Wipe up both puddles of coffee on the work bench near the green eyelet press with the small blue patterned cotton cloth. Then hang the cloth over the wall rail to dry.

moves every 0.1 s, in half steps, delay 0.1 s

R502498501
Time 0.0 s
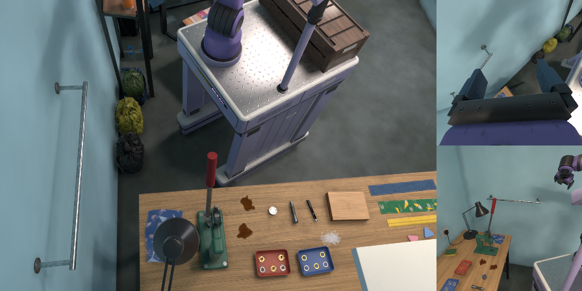C563 R472676457426566513545533583094e547635547

R501504496500498500500
R502514488502494501497
R503530471504484501500
R501546456504476501500
R501560444506470500497
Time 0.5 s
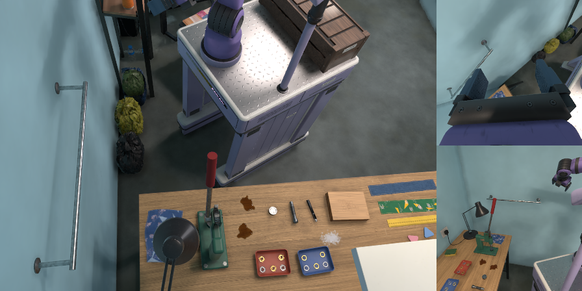C563 R471683451425566506535532588091e545634545

R501570437508466501494
R502572434508464501500
R502572434506464500500
R502574434506464500500
R502574434508464501495
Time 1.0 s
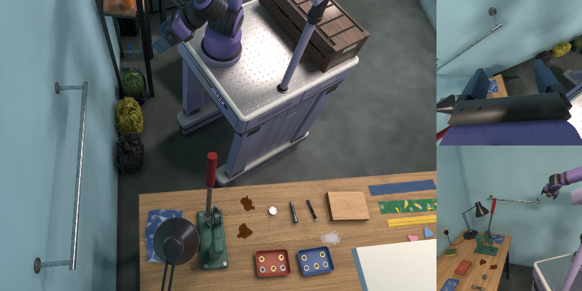C563 R471703433426566486504524597085e538631532

R502574434508464501500
R505574432506464500497
R504574434506464502500
R504572434508464502497
R505572432508464501500
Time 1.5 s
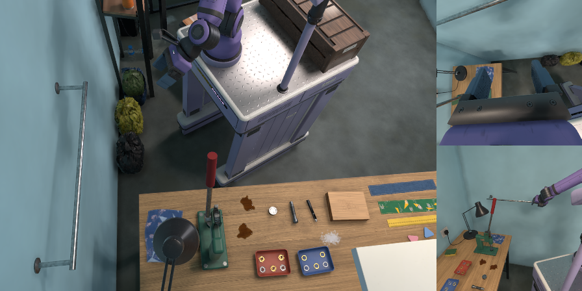C563 R471724414433567468471517594074e529630512

R505574432508464501500
R504574434506464500500
R503572436506464500495
R502572435506464500500
R502572434506464502497
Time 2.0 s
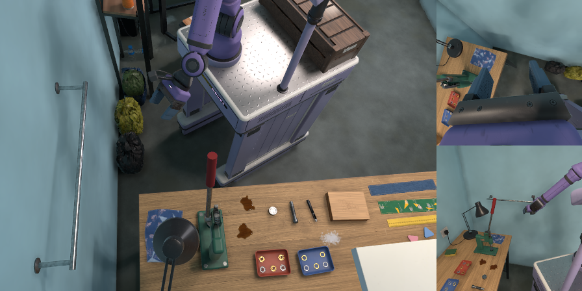C563 R471745396447570452441510580069e518634489

R503572436508464502500
R505570437508464501497
R504574434506464500500
R503570436506464502497
R503570438506464502500
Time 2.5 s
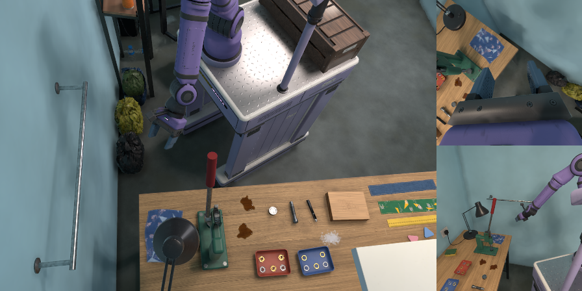C563 R472766378465574443417504556060e502645467

R505570437506464500500
R503574436508464501500
R503572436508466501495e413572449
R503572436506464500500e407580456
R500570439506464502500e419582458
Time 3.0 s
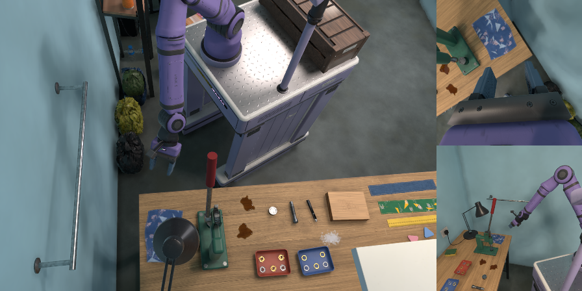C563 R473787360486579440403501525055e481663452

R504568440506466502500e439580455
R503564444504468499497e460574454
R503548457504476499500e481554460
R500530473504484501500e491536474
R500514485e496518486
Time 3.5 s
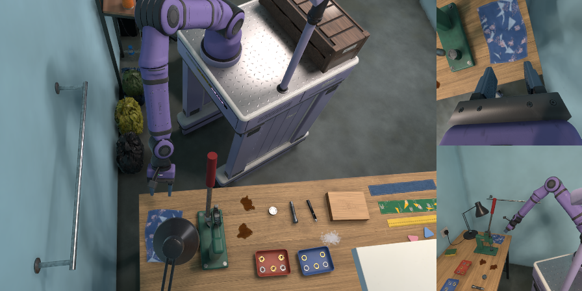C563 R473803347501582443400500499052e472680441

Re499506496
hold
hold
R501498503500498500500
hold
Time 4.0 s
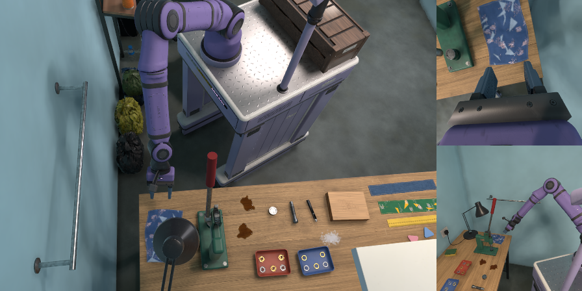C563 R473804346501582443400500498052e472681441

R501504498
R502514492
R505530483
R508548473
R508564467
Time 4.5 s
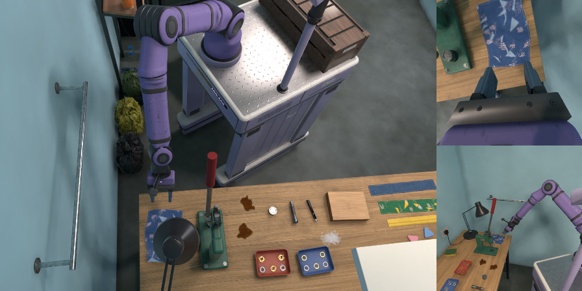C563 R474811342502582443400500497052e471688436

R510568463
R510566463e501568458
R508562467e501564465
R507552477e493556477
R504536489e489542488
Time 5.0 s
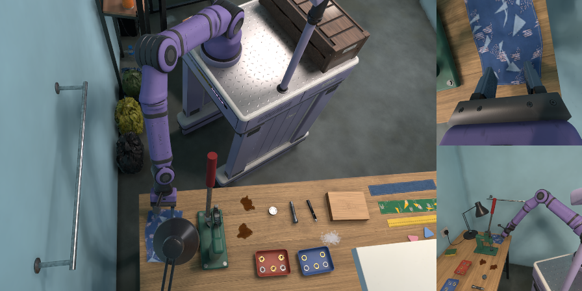C563 R476829333502582443400500497052e470705426

R501524496e490530493
R501520498e493524496
R501518498e495520496
R500520500e495520496
R500522500e495522494
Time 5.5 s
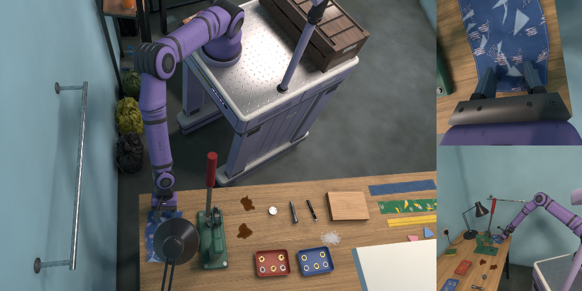C563 R476833332502582443400500497052e469709425

Re495522494
hold
hold
R500514500500500500490
R501506503500500500490
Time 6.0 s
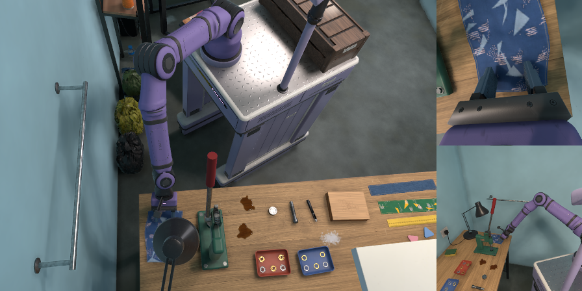C563 R476833332502582443400500497042e469709425

R501504503500500500490
R501504503
hold
R501504503500500500497
hold
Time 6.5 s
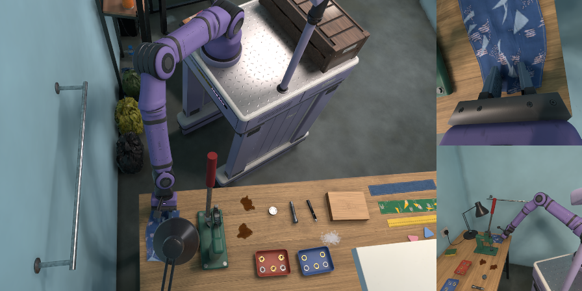C563 R476833332502582443400500497030e469709425

R501504503500500500490
hold
R501504504500500500490
hold
R501504504500500500495
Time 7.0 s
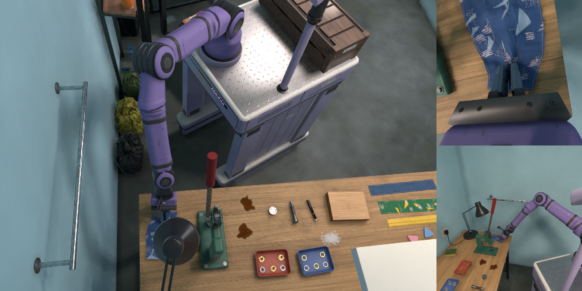C563 R476833333502582442400500497010e468709426

R500504506500500500495
hold
R502504507
hold
hold
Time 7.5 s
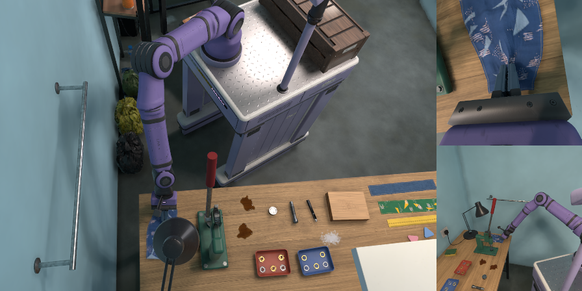C563 R476833333502582442400500497002e467710426

R500502506
R501492504
R501478503
R503456499
R502438501
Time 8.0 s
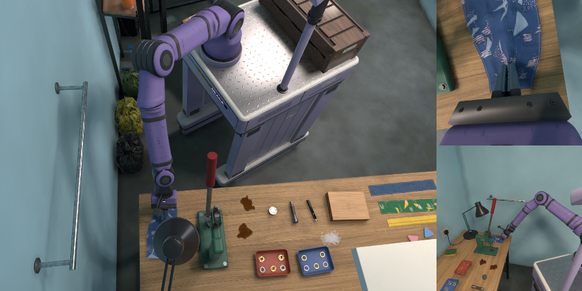C563 R476828334502582443400500498002e469705427

R505426504
R505424512
R507420525
R509418538
R512416548
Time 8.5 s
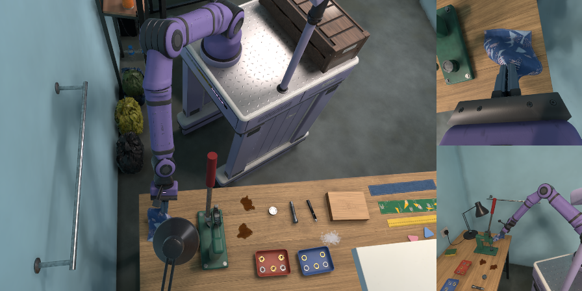C563 R477807338502582442400500498002e476686434

R513420552
R511424552
R510434547
R508452534
R506472521
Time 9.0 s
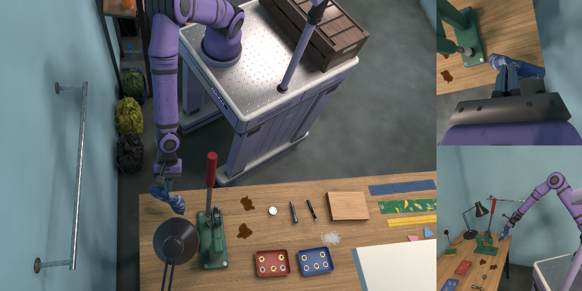C563 R480789350502582442400500498002e481668447

R503486509
hold
hold
hold
hold
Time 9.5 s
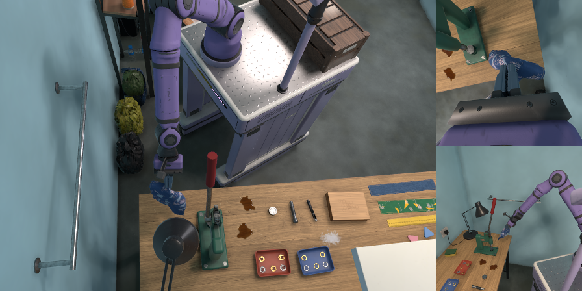C563 R481788351502582443400500498002e482666448

hold
R503496503
hold
hold
hold
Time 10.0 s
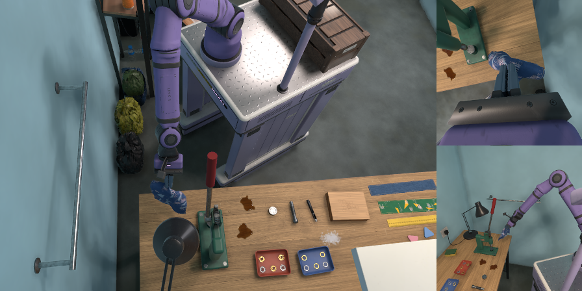C563 R481787352502582443400500498002e482666448

hold
hold
hold
hold
hold
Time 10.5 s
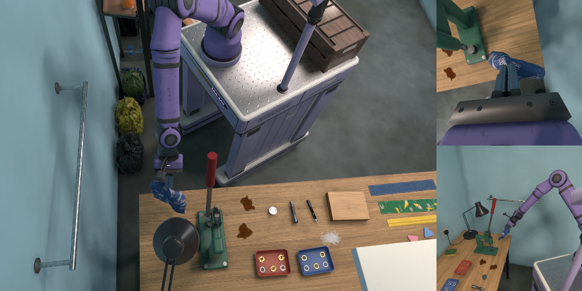C563 R481787352502582443400500498002e482666448

hold
hold
R510498509
R520500523
R538502539
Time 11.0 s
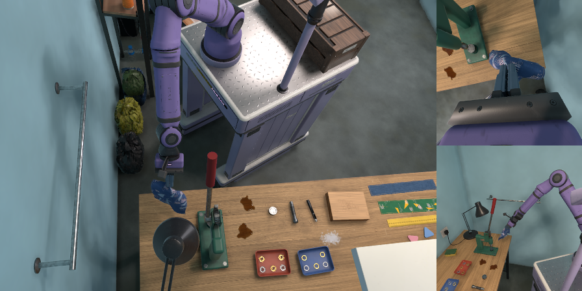C563 R483788354502582443400500498002e481666449

R556506555e482492524
R570508564e487492521
R579508563e489496515
R588510561e494498506
R591510556500498500500e503502497
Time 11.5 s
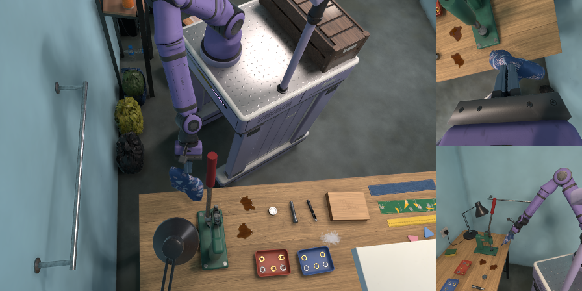C563 R500790368502582442400500498002e477664454

R591510550e511504487
R592512546502498501500e517506480
R595512545e523508474
R597512545500498500500e529510469
R596516543
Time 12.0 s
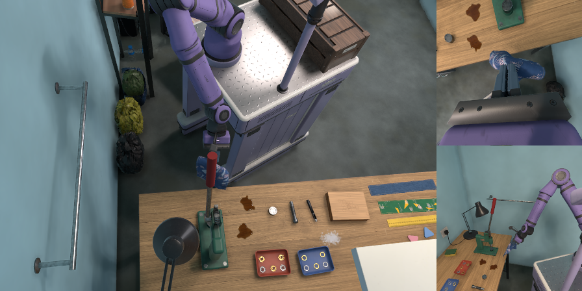C563 R525793381502582443400500496002e480665450

R592522540500498500500
R585540529
R576562518
R562580503
R547584490
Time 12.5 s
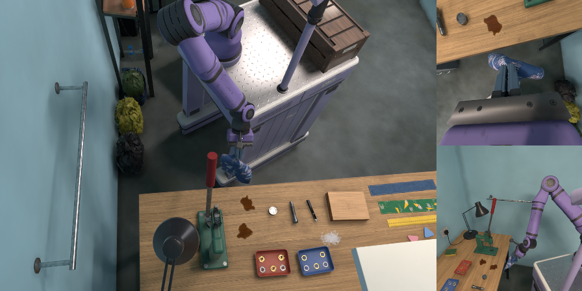C563 R550807388503582443400500495002e490681429

R536578472
R528564457
R518550443
R512536435
R510528434
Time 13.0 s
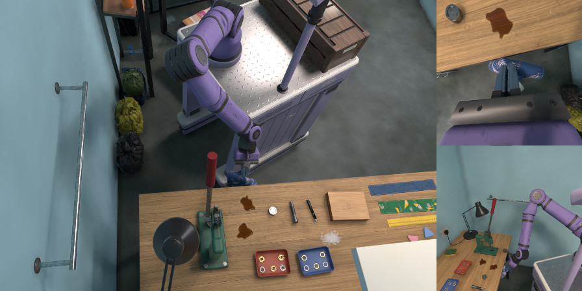C563 R556825375503582443400500495002e495700416

R510528436
R507526446
R506522456
R505516466
R503514476
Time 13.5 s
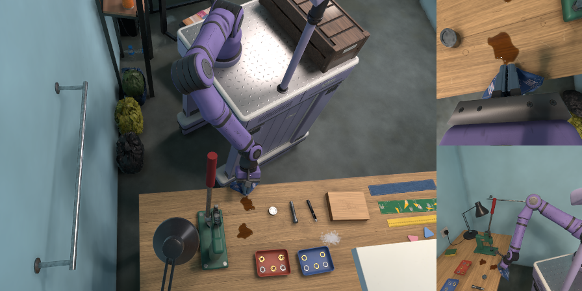C563 R558832360503582443400500495002e499707412

R502508488
hold
hold
hold
hold
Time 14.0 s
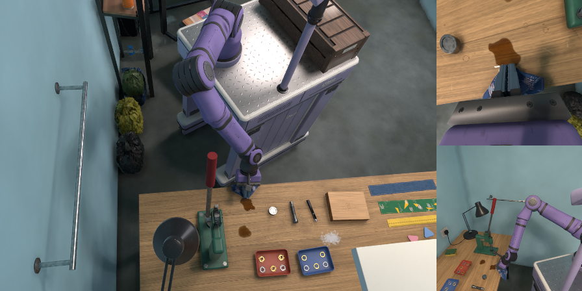C563 R558832359503582443400500495002e500707412

hold
R480504491e478510503
R460504481e467508506
R460504479e475506507
R478504483e489504501
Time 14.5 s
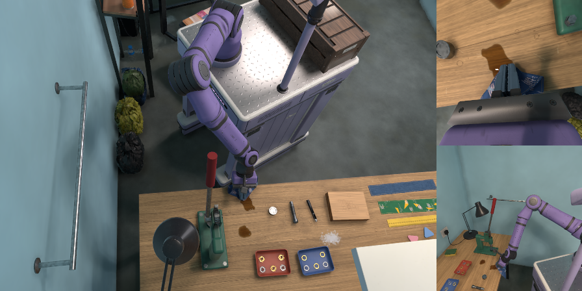C563 R553832356503582443400500495002e496708413

R515504486500500500500e517508493
R554504490
R575504494
R575504494
R549504490
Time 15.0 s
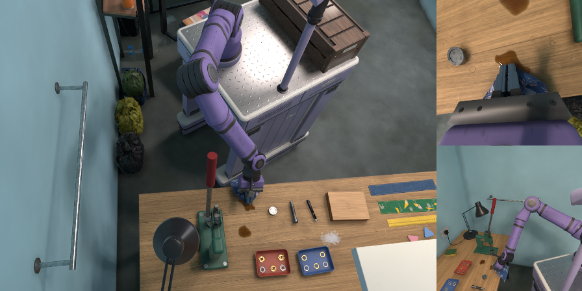C563 R564832352503582443400500495002e506709410

R519504487
R476504484
R444504478
R426504475
R430504476
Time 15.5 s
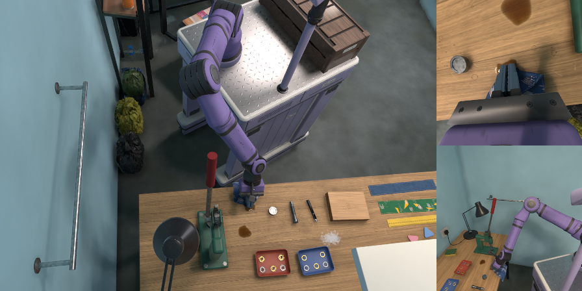C563 R557832347504582443400500494002e502709411

R456504480
R488504484
R528504486
R560504490
R578504493
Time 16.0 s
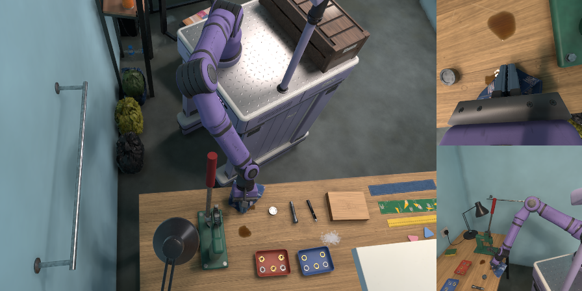C563 R558832342503582443400500495002e506709410

R573504494e545520485
R547504492e526518489
R516504488
R476504484
R441504479
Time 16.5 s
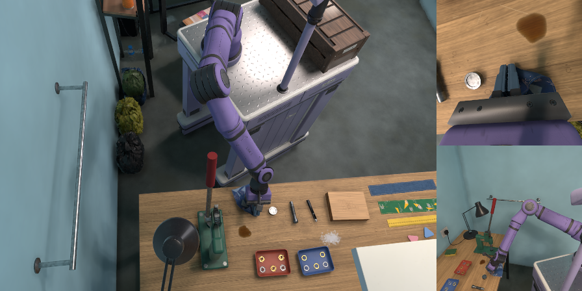C563 R566832339503582443400500494002e511711408

R423504478
R424504480
R452504485
R485504487
R524504491
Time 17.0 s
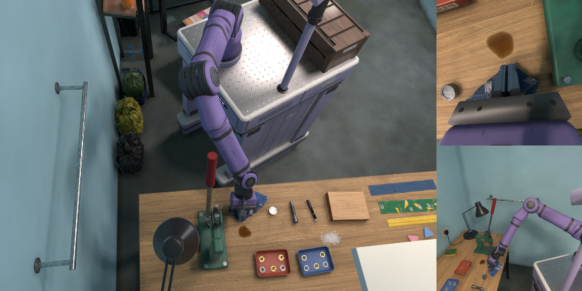C563 R552832334504582443400500494002e505710409

R552504494
R570504497
R570502499
R544502495
R511504491
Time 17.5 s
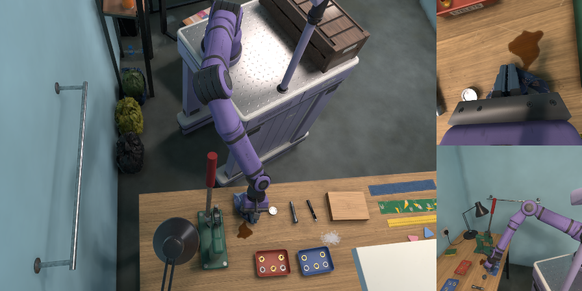C563 R566832332503582443400500495002e516712407

R471502485e477510501
R440502479e457508503
R423502478e454504506
R428502481e462502507
R451502482e478504503
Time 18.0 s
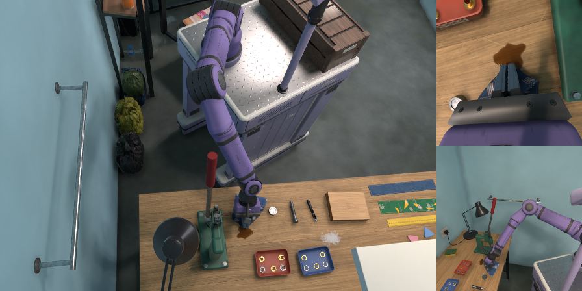C563 R552832327503582443400500494002e508712408

R483502486e499506497
R523502493e523508493
R554502496e541510490
R571502495
R568502496
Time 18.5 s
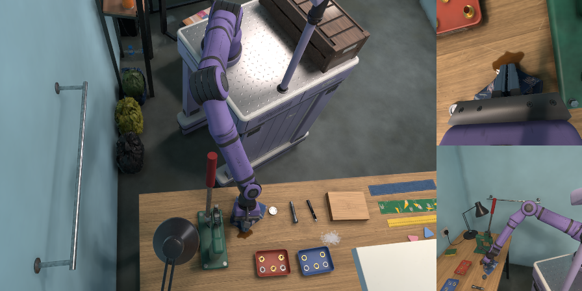C563 R557832324503582443400500495002e512713407

R542502494
R511502491
R471502487
R441502481
R426502481
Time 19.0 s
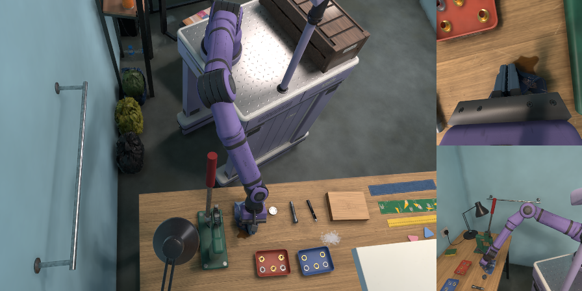C563 R560832321503582443400500495002e518714406

R438502484
R460502487
R488502490
R525502495
R555502499
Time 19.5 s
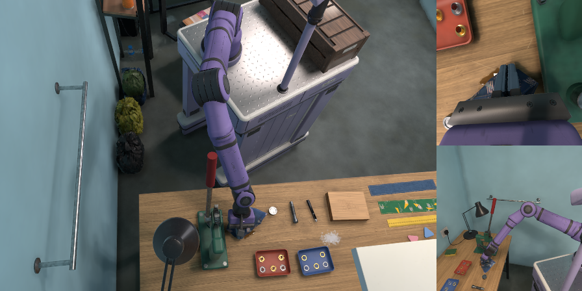C563 R550832317503582443400500495002e513714406

R573502500e538516491
R569502501
R545502497
R516502495
R476502488
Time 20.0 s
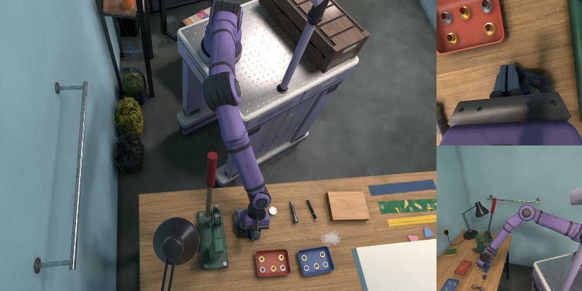C563 R564832315503582443400500495002e522716405

R446502485
R430502482
R434502483
R460502487
R490502493
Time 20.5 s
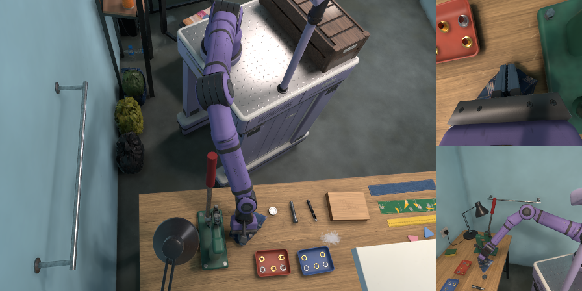C563 R551832311503582443400500494002e516717405

R527502496
R558502497
R575502501
R567502500e533518494
R545502497
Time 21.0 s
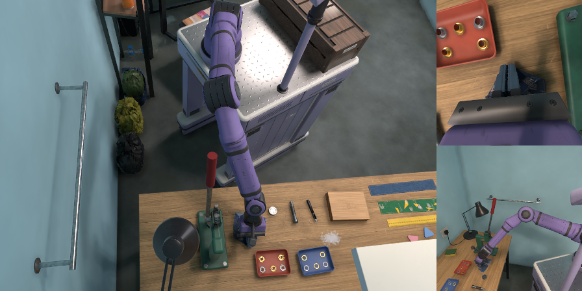C563 R563833309503582443400500495002e524720404

R518502495
R507502498
hold
hold
hold
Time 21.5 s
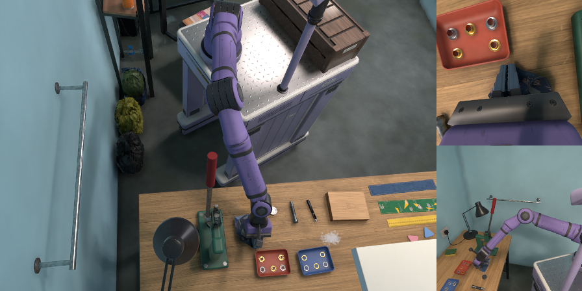C563 R565832308503582443400500495002e525721403

R475502494
R445502487
R428502481
R434502483
R458502487
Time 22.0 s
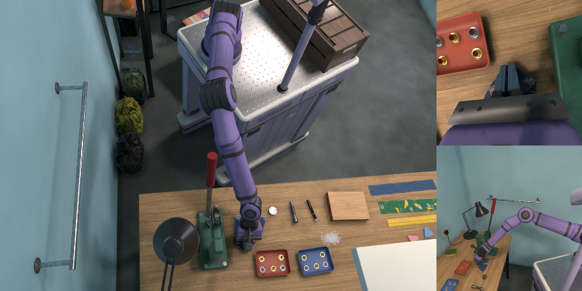C563 R553833305503582443400500494002e518722404

R482502490
R509502492
R523502493
R532502493
R530502493
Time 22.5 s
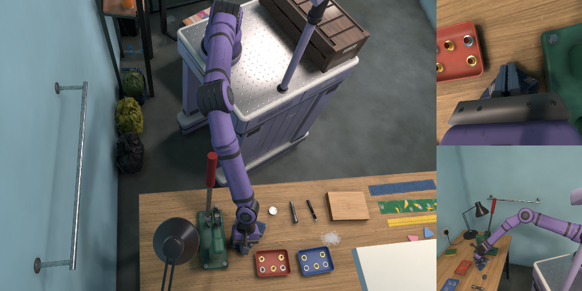C563 R555833302503582443400500495002e519725403

R515502492
R501502492
R487502489
R480502490
R489502501
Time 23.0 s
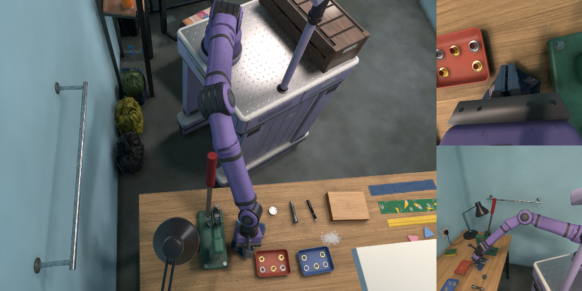C563 R555833299503582443400500494002e518728403

R505502516
R517502526
R521502532e514480502
R523502533e512482502
R526502531
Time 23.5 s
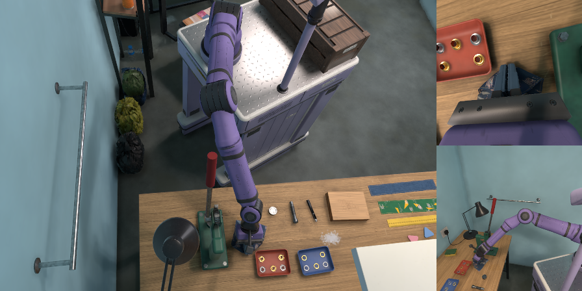C563 R558833304503582443400500495002e521723403

R528502526
R528502517
R529502513
R531502510
R531502508
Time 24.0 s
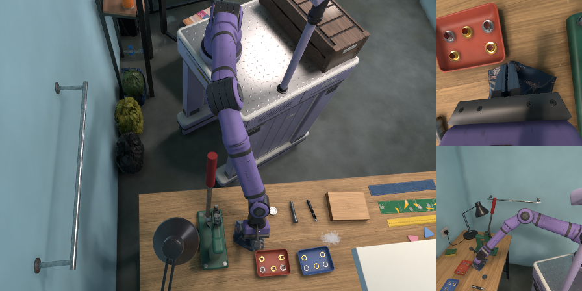C563 R565833308503582443400500495002e526721403

R531502510
R531502510
R531502508
R531502508
R529502509
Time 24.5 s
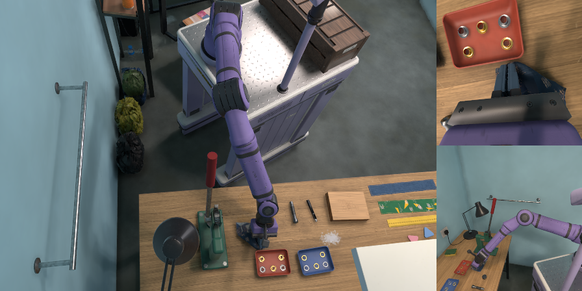C563 R572833309503582443400499495002e531721403

R531502510
R531500510
R529492509
R525480506
R520462504e497482503
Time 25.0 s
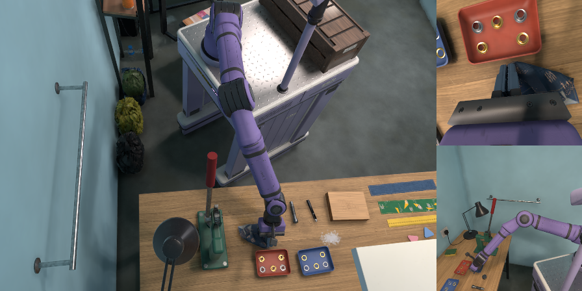C563 R580831310503582443400500495002e535721404

R511448504
R505436504
R503430505
R495420509
R489412515
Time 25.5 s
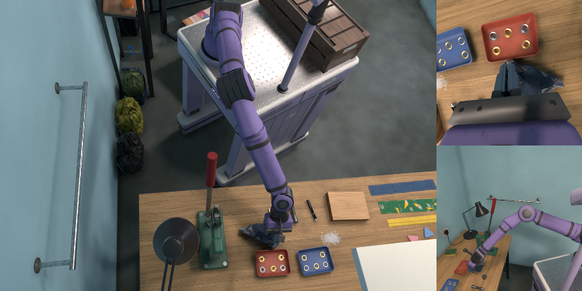C563 R581814310503582443400500495002e532709407

R484406518
R478406522e465430531
R473412540498500499500e465422537
R469428557496502499500e473416546
R463450576496502501500e484414551
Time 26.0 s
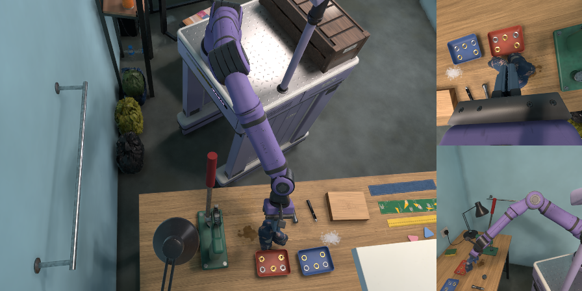C563 R574790319503581441400500495002e524687417

R458474592496504501500e488422553
R456488599494504500500e484430551
R458494598494504500500e473446544
R456496599494504500500e461456542
R457496602494504500500e454462540
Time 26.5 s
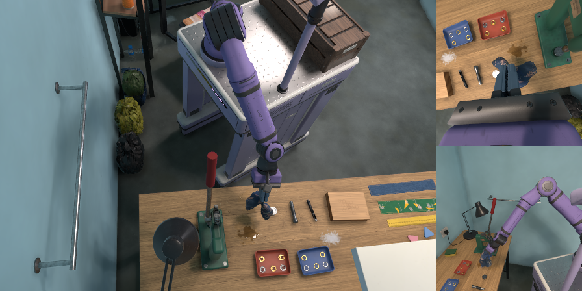C563 R562786345501577437400500499002e517670431

R458494600494504500500e452468539
R458494598494504500500e454472538
R460496594496504501500e459476535
R465496583496504501500
R474498561
